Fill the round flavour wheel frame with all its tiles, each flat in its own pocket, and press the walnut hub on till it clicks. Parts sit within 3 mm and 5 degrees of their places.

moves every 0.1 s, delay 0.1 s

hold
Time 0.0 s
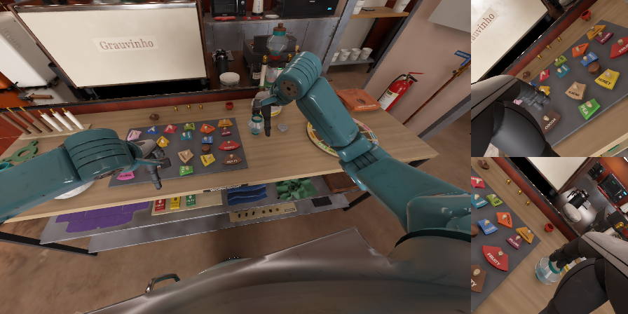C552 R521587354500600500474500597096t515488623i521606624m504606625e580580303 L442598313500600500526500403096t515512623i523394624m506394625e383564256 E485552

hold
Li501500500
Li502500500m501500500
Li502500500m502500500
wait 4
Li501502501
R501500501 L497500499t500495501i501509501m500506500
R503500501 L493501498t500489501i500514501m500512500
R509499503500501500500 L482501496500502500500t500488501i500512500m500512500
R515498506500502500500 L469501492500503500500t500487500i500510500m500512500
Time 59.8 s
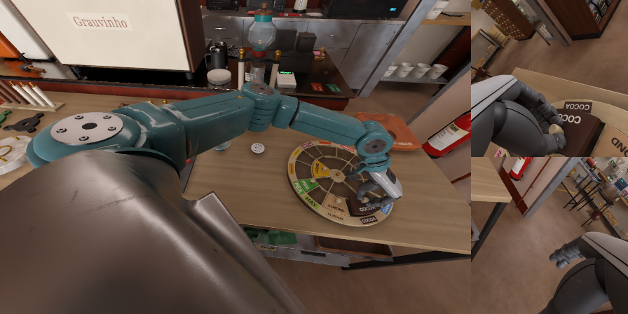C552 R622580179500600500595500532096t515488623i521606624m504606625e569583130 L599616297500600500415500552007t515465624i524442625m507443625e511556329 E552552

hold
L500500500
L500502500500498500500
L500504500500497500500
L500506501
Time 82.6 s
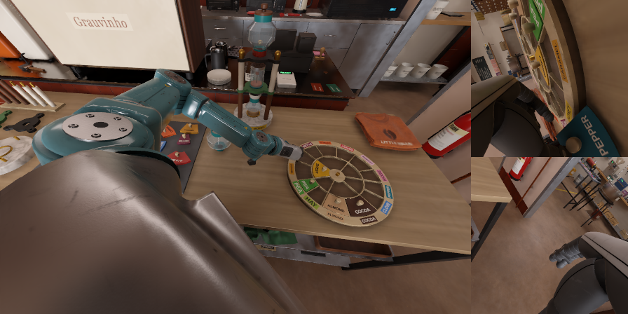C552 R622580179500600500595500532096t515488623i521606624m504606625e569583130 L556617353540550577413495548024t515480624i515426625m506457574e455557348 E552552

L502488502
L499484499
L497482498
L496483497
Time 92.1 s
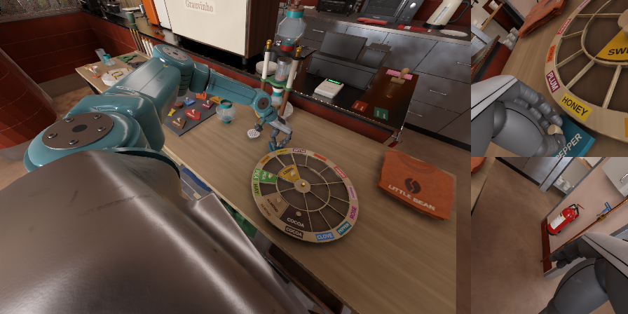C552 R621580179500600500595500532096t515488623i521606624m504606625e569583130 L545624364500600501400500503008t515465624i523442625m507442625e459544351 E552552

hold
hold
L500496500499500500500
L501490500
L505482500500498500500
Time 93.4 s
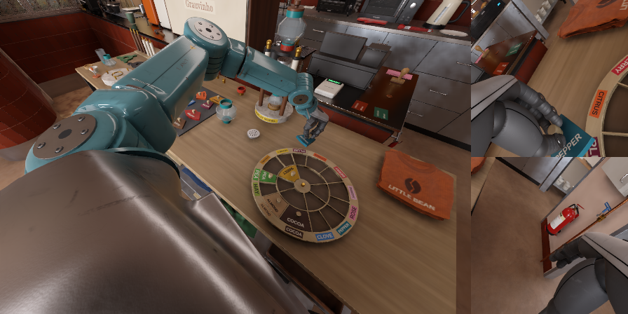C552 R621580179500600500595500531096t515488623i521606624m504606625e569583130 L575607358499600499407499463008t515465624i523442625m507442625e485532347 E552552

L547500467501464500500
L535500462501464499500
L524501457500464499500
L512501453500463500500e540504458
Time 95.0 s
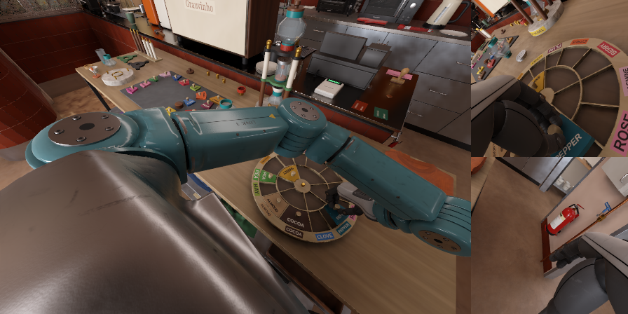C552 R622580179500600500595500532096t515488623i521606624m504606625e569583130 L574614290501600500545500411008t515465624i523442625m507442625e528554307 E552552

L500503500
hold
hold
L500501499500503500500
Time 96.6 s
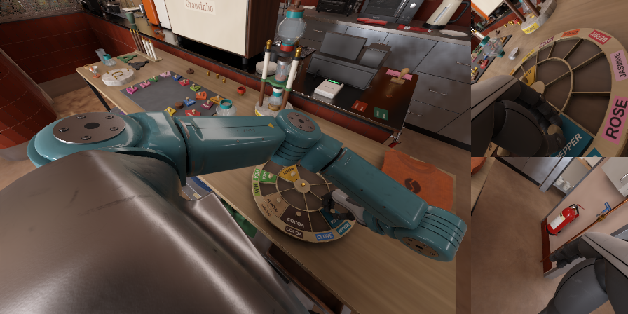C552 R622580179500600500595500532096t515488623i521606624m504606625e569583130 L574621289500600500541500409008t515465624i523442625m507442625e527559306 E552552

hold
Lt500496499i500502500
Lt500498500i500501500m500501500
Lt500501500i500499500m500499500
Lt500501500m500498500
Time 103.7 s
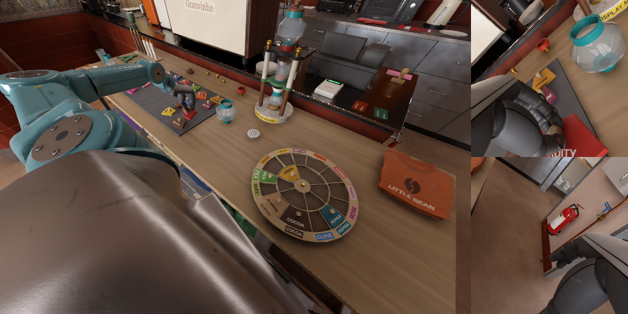C552 R622580179500600500595500531096t515488623i521606624m504606625e569583130 L446607402499600501442500418007t515465624i524443625m507443625e401545320 E552552

L521501459499535500500
L526501460499534500500
L529501461499534500500
L533501462499535500500
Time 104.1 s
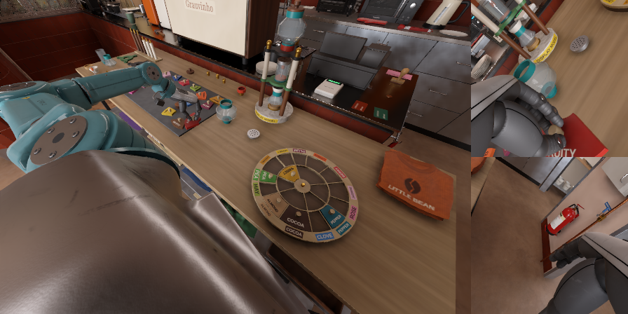C552 R622580179500600500595500531096t515488623i521606624m504606625e569583130 L454607385500600501410500457007t515465624i524443625m507443625e398548315 E552552

L537501462499535500500e509501513
L541500463499534500500e512499517
L544500464499533500500e517495523
L548500466499532499500e523490529
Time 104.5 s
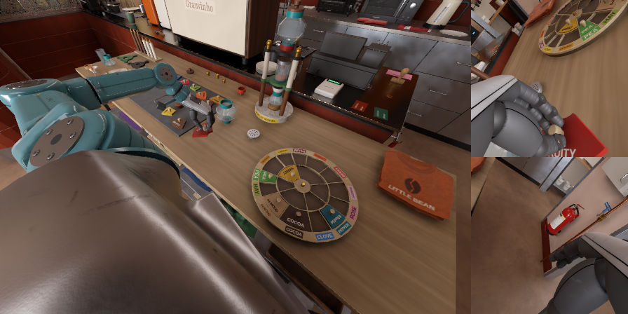C552 R622580179500600500595500532096t515488623i521606624m504606625e569583130 L469607369500600501400499506007t515465624i524443625m507443625e401548320 E552552

L551500467499532499500e530488533
L553500468500531500500e538483537
L555499469500530500500
L557500469499530500500
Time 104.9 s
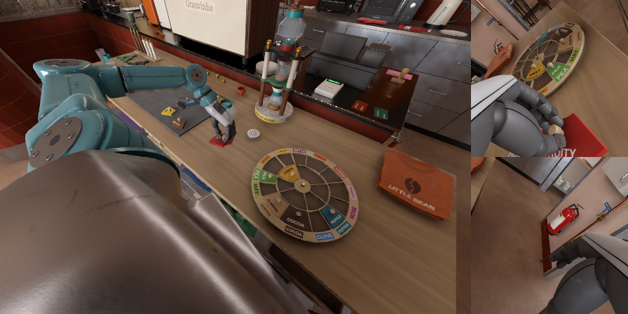C552 R622580179500600500595500531096t515488623i521606624m504606625e569583130 L491607355500600501414500551007t515465624i524443625m507443625e413542334 E552552

L559500471500529500500
L561500472500528500500
L562500473500528499500
L564500474500527499500
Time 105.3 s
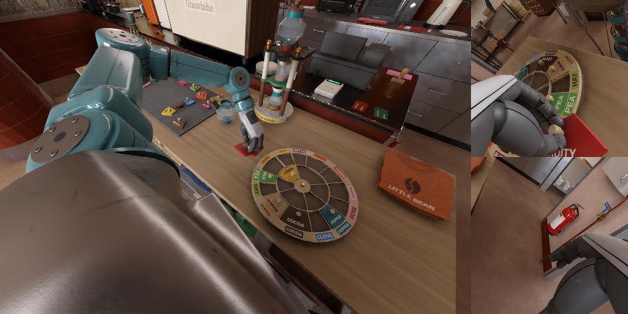C552 R622580179500600500595500531096t515488623i521606624m504606625e569583130 L516607343499600500443499582007t515465624i524443625m507443625e441535348 E552552

L564500475500526500500e585501502
L565500476500526500500e586504492
L565501477500525499500e583508482
L559507479500521499500e576513474
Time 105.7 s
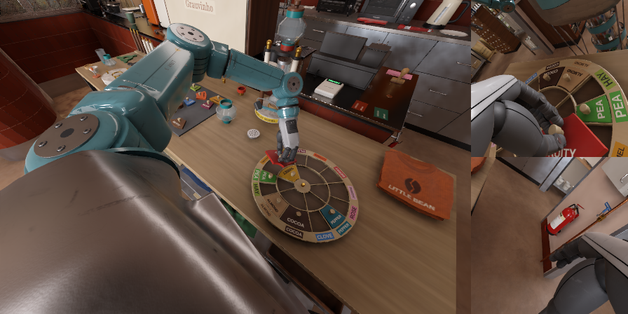C552 R621580179500600500595500531096t515488623i521606624m504606625e569583130 L543607332499600500480500598007t515465624i524443625m507443625e476535349 E552552

L551512482500518500500t501494499i499504499m499503498e567518467
L536516488501513500500e550518470
L523518493501508499500
L511515498
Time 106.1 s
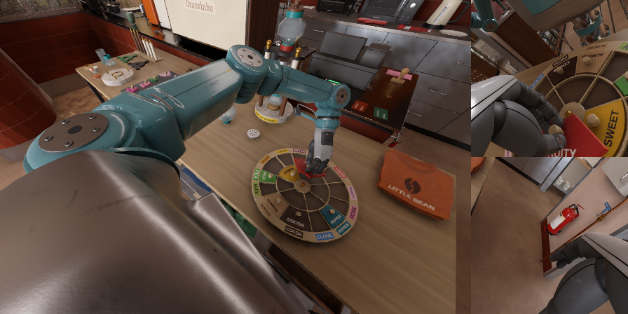C552 R621580179500600500595500531096t515488623i521606624m504606625e569583130 L564612324499600499507501600007t515465624i524443625m506444625e504542337 E552552

L504510499
L501505500
hold
hold
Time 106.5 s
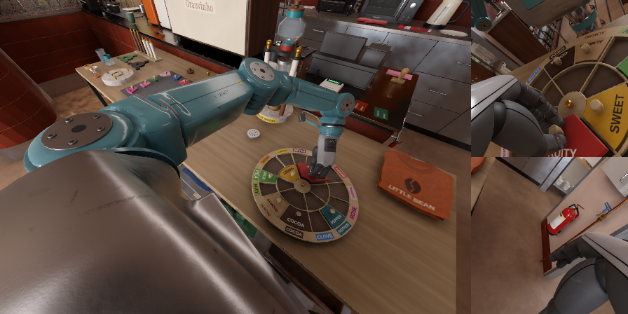C552 R622580179500600500595500532096t515488623i521606624m504606625e569583130 L567616324500600500510500600007t516465624i524443625m506444625e509546333 E552552

hold
hold
L499501500500502500500
L499502500
L500504500500502500500
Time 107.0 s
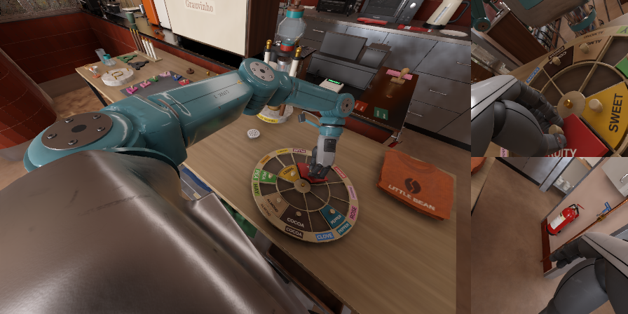C552 R622580179500600500595500532096t515488623i521606624m504606625e569583130 L567617324500600500511500599007t516465624i524443625m506444625e509546333 E552552

L500505501
L500506500
L500506500
L500505500
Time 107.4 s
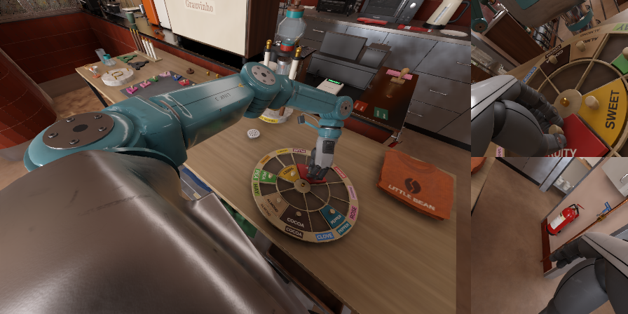C552 R621580179500600500595500532096t515488623i521606624m504606625e569583130 L567619324500600500512500599007t516465624i524443625m506444625e510548332 E552552

L500505500
L500504500
L500503500
Lt500493498m500501500
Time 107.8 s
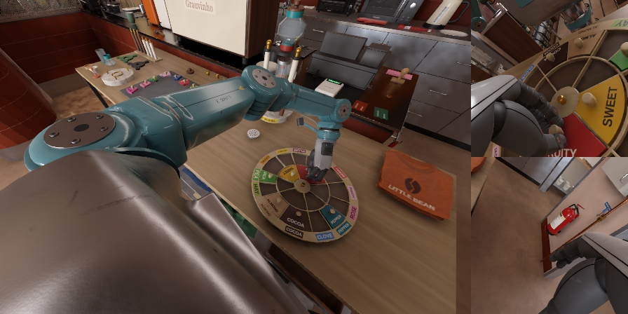C552 R621580179500600500595500532096t515488623i521606624m504606625e569583130 L567621324500600500512500599007t516465624i524443625m506444625e510549332 E552552

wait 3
Lt500495499
Lt500498500i500501500m500501500
Lt500501500i500499500m500499500
Lt500501500i500498500m500498500
Lt500502500i500498500m500497500
Lt500502500i500497500m500497500
Lt500505500i500493500m500494500
Lt500506500i500492500m500492500
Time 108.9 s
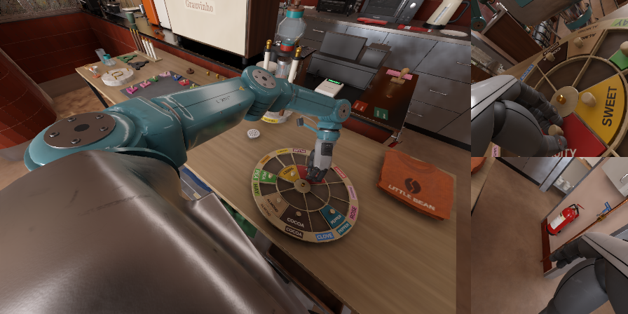C552 R621580179500600500595500532096t515488623i521606624m504606625e569583130 L567621324500600500512500599013t515468625i524440626m506441625e510549332 E552552

hold
hold
hold
Li499500500
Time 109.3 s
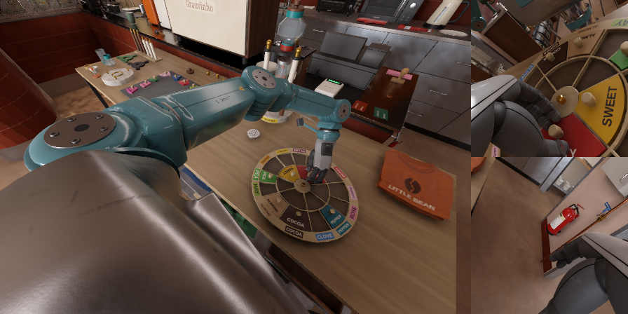C552 R621580179500600500595500532096t515488623i521606624m504606625e569583130 L567621324500600500512500599026t515474625i524432626m506433625e510549332 E552552

hold
L500499500
L500498500
L500495500
L500492500
L500486500
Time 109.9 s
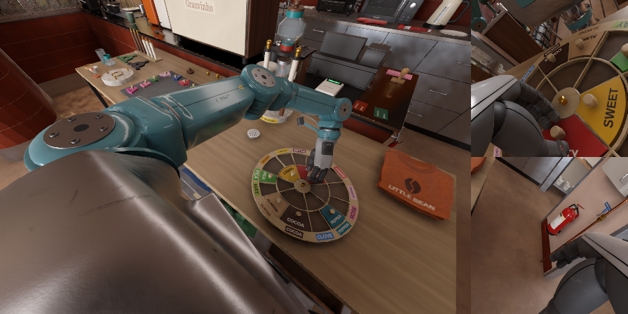C552 R621580179500600500595500532096t515488623i521606624m504606625e569583130 L567620324500600500512500599026t515474625i524433626m506433625e510549332 E552552

L500481500
L500479500e498486504
L500480500e499486503
L500485500e499490502
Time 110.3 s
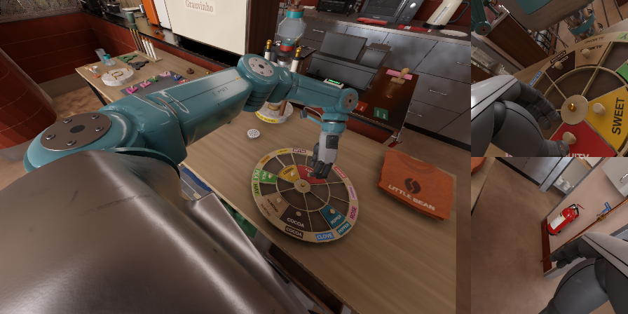C552 R622580179500600500595500531096t515488623i521606624m504606625e569583130 L567612324501600500512500599026t515474625i524433626m506433625e508544334 E552552

L500492500
L500497500
L500499500
hold
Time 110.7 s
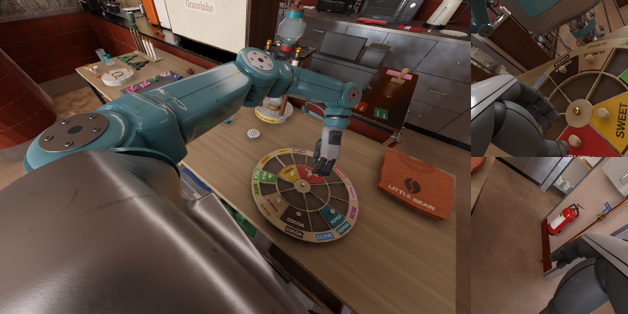C552 R622580179500600500595500532096t515488623i521606624m504606625e569583130 L567609324500600500512500599026t515474625i524433626m506433625e508541335 E552552

hold
B499503498
B497512494
B493524488
B490535481
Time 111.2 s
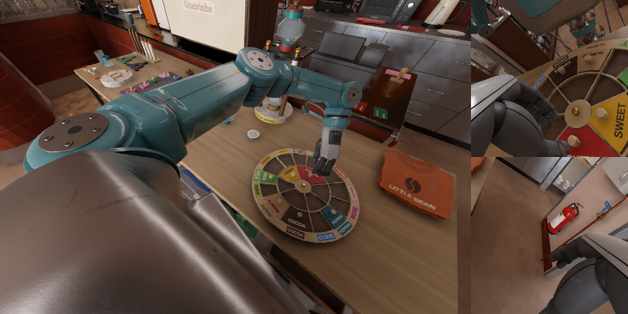C552 R621580179499600500595500532096t515488623i521606624m504606625e570583130 L567609324500600500512500599026t515474625i524433626m506433625e508541334 E552552

B487545476
B486553473
B485558470
B484559468
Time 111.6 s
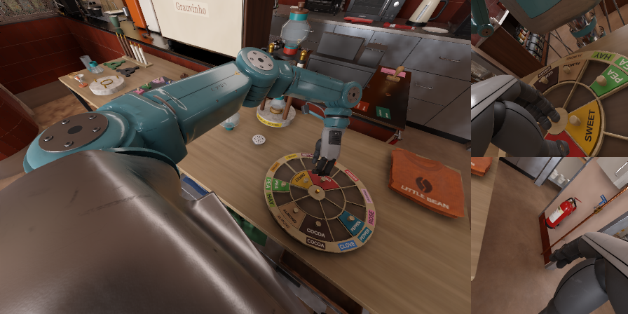C552 R622580179500600500595500532096t515488623i521606624m504606625e573583129 L567609324500600500512500599026t515474625i524433626m506433625e509541333 E552552

B484558469
B485555471
B487550474
B489542478
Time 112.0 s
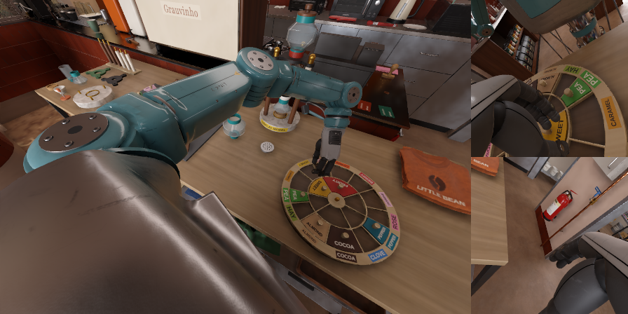C552 R622580179500600500595500532096t515488623i521606624m504606625e573583129 L567609324500600500512500599026t515474625i524433626m506433625e509541333 E552552

B491532483
B494520489
B498508495
B497506496
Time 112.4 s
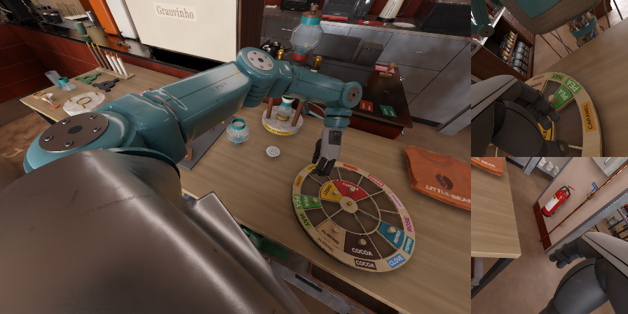C552 R622580179500600500595500531096t515488623i521606624m504606625e570583130 L567609324501600500512500599026t515474625i524433626m506433625e509541334 E552552

B492513491
B486525485
B480537479
B475546474
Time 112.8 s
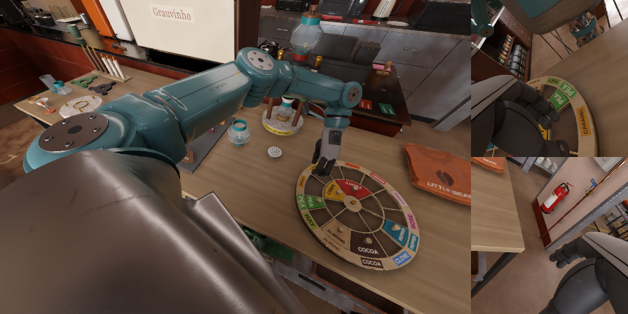C552 R621580179500600500595500532096t515488623i521606624m504606625e572583130 L567609324500600500512500599026t515474625i524433626m506433625e509541334 E552552

B473551470
B472554468
B471554467
B472552468
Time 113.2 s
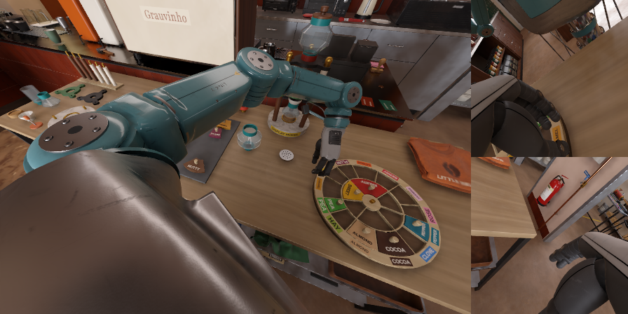C552 R622580179500600500595500532096t515488623i521606624m504606625e573583130 L567609324500600500512500599026t515474625i524433626m506433625e510541334 E552552

B474548471
B478542475
B482533480
B488523486
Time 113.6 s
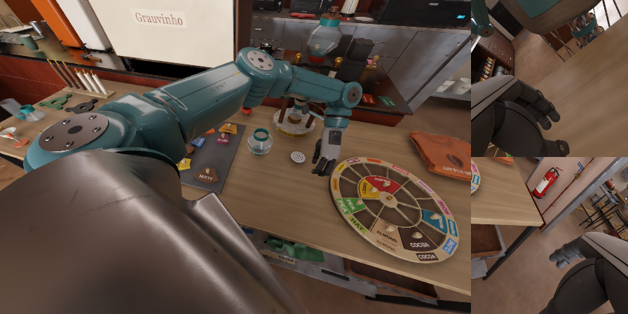C552 R622580179500600500595500531096t515488623i521606624m504606625e572583130 L567609324500600500512500599026t515474625i524433626m506433625e509541334 E552552

B494511493
B496505497
B492508494
B485517488
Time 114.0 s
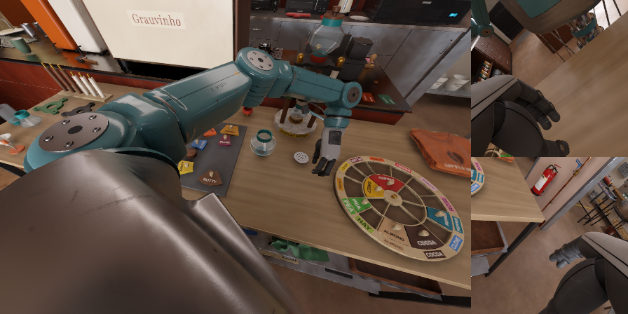C552 R621580179500600500595500532096t515488623i521606624m504606625e569583130 L567609324500600500512500599026t515474625i524433626m506433625e507541335 E552552

B476527481
B469536476
B464542472
B461545469
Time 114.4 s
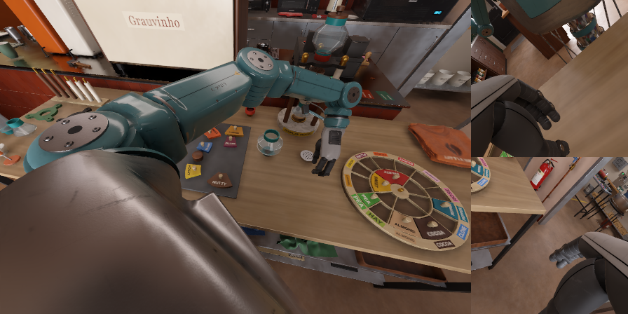C552 R621580179500600500595500532096t515488623i521606624m504606625e573583131 L567609324500600500512500599026t515474625i524433626m506433625e509541334 E552552

B460547468
B461546469
B463543471
B467538473
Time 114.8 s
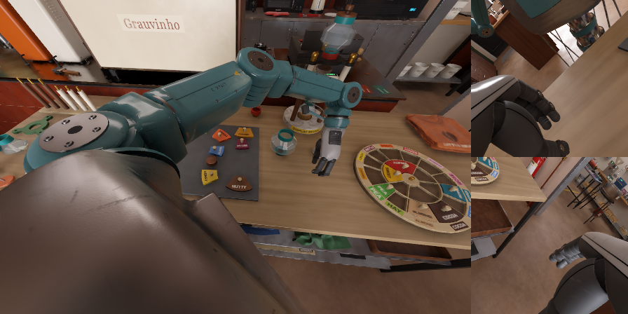C552 R622580179500600500595500532096t515488623i521606624m504606625e574583131 L567609324500600500512500599026t515474625i524433626m506433625e510541334 E552552

B473532478
B479524483
B487515490
B495506496
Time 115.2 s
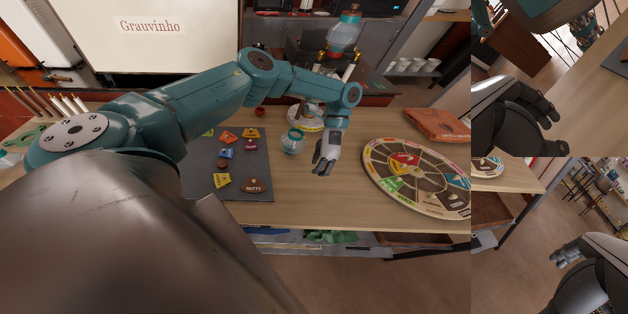C552 R622580179500600500595500531096t515488623i521606624m504606625e571583130 L567609324501600500512500599026t515474625i524433626m506433625e509541334 E552552

hold
hold
hold
hold
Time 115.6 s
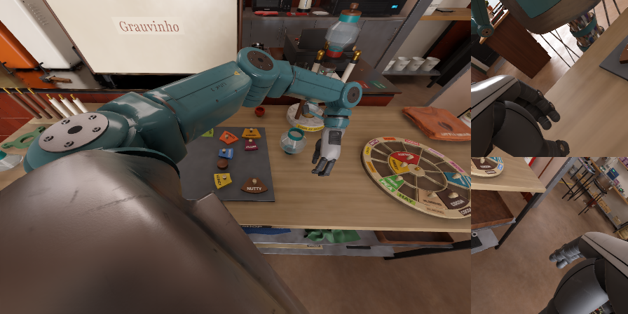C552 R621580179500600500595500532096t515488623i521606624m504606625e569583130 L567609324500600500512500599026t515474625i524433626m506433625e507541335 E552552

hold
hold
L497500500
L493500499500499500500
L481500498500497500500
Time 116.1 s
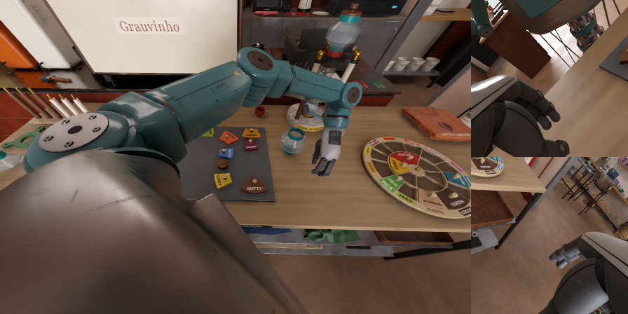C552 R622580179500600500595500532096t515488623i521606624m504606625e569583130 L566609324500600500512500599026t515474625i524433626m506433625e507541335 E552552

L468500497500495500500
L451500497500492500500e446487529
L439500496500491500500e433487528
L430500497499490500500e427488522
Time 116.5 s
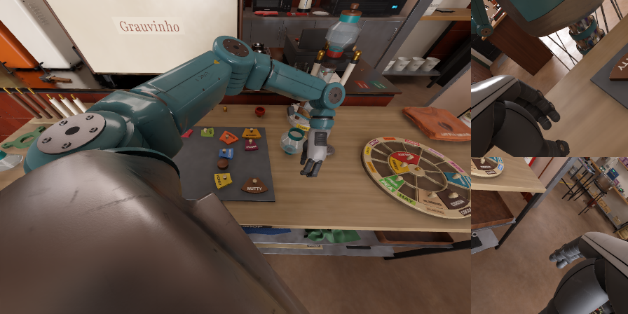C552 R622580179500600500595500532096t515488623i521606624m504606625e569583130 L554609323500600501505499600026t515474625i524433626m506433625e492538344 E552552

L427500498499489500500
L426500500499488500500
L426501502499489501500
L427500504499489501500
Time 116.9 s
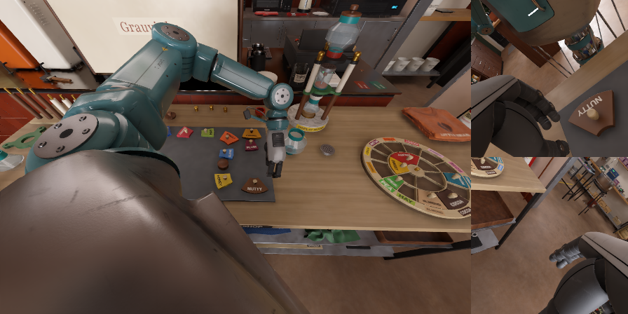C552 R622581179500600500595500532096t515488623i521606624m504606625e569584130 L524610322501600501489499599026t515474625i524433626m506433625e459535351 E552552

L427500506499489501500
L427501509500489501500
L427501511500489501500e423520451
L427501514500488501500e432523443
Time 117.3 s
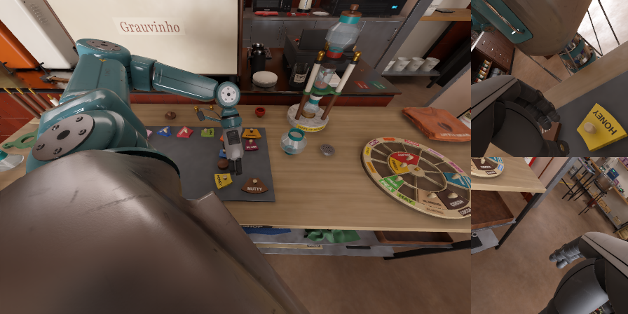C552 R622581179500600500595500532096t515488623i521606624m504606625e569584130 L493610325502600500472500596026t515474625i524433626m506433625e423540340 E552552

L428501516499489501500e444522440
L427501518499489502500
L428501520500489502500
L428501523500489502500e479503460
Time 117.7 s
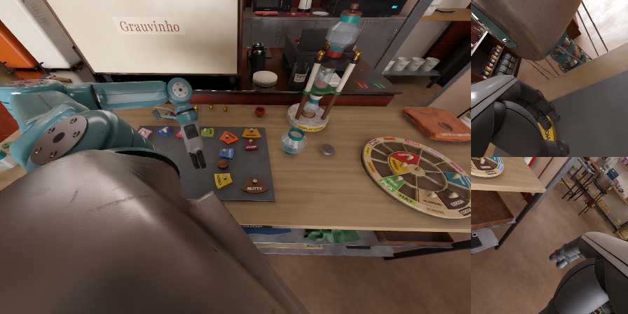C552 R622580179500600500595500532096t515488623i521606624m504606625e569583130 L463609331502600500456501590026t515474625i524433626m506433625e398548316 E552552

L429500525500489501500e486503469
L429500527500489501500e492500480
L430500529500489501500e496498491
L432500531500489501500e501490506
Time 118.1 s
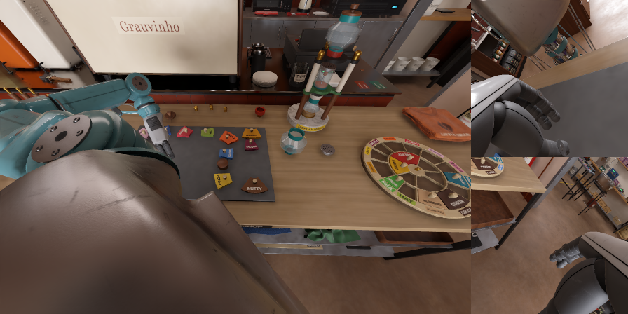C552 R622580179500600500595500532096t515488623i521606624m504606625e569583130 L433610341502600500441501581026t515474625i524433626m506433625e391549301 E552552

L434501532500489501500e505487518
Re499499500 L441504531500490502500
L450508528500492501500
L464512521500494501500
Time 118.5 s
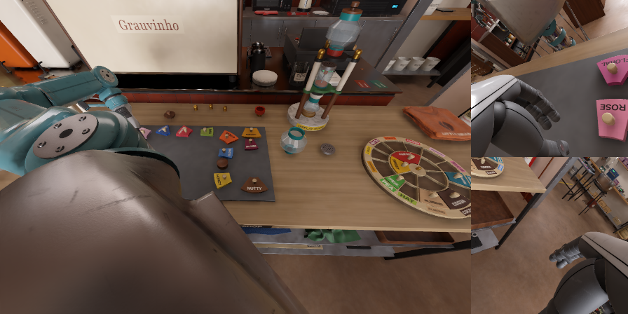C552 R621579179500600500595500532096t515488623i521606624m504606625e569583130 L405610353501600500429501570026t515474625i524433626m506433625e392545306 E552552

L477514514
L489512508501499501500
L496508504
L499504502
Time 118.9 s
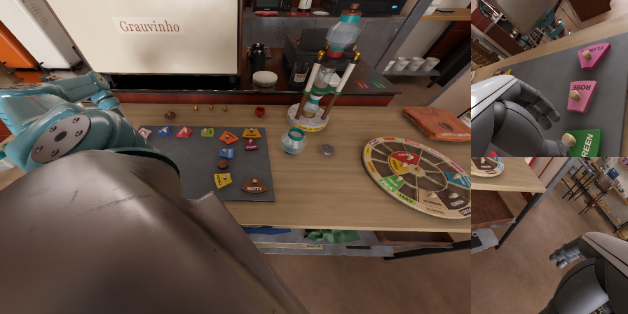C552 R622580179500600500595500532096t515488623i521606624m504606625e569583130 L395616359501600499425501566026t515474625i524433626m506433625e398548315 E552552

hold
L500500500500500501500
L500500500
hold
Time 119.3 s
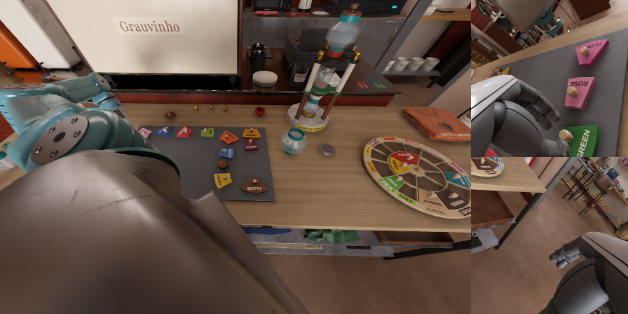C552 R622580179500600500595500532096t515488623i521606624m504606625e569583130 L395617359501600500425501566026t515474625i524433626m506433625e398548316 E552552

L500501500t500496500i500504500m501502500
L499505500t500494500i500509500m501508500
L498509500i500506500m500510500
L498511500t500495500i500507500m500505500
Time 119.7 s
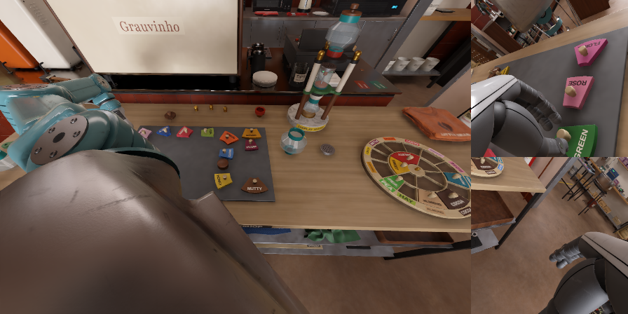C552 R622580179500600500595500532096t515488623i521606624m504606625e569583130 L394619359500600500425500566017t515470625i524438626m507437625e398548316 E552552

L499511500t500495500m500504500
L500507500t500497500i500501500m500501500
Lt500496499i500502499m500503499
Lt501492497i499504498m499504498
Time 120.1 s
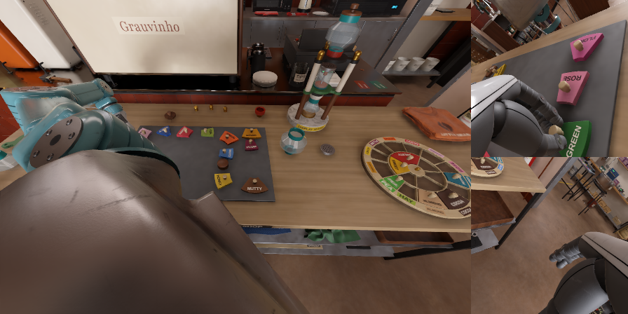C552 R622580179500600500595500532096t515488623i521606624m504606625e569583130 L394622359500600500425500566010t515466625i524442626m507442625e400550318 E552552

Lt501493497
Lt501492498i499505499m500505499
hold
Lt500493498
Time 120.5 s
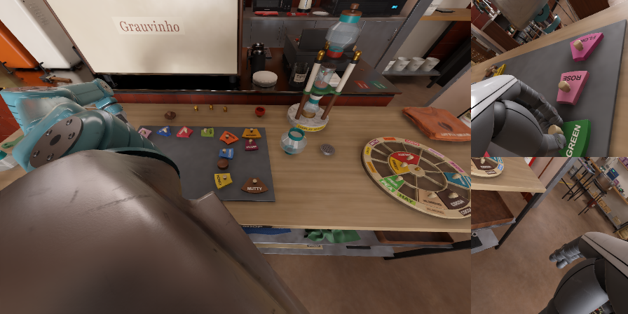C552 R622580179500600500595500532096t515488623i521606624m504606625e569583130 L394622359500600500425500566007t515465624i524443626m506443625e400550318 E552552

hold
L500501500
L500502499
hold
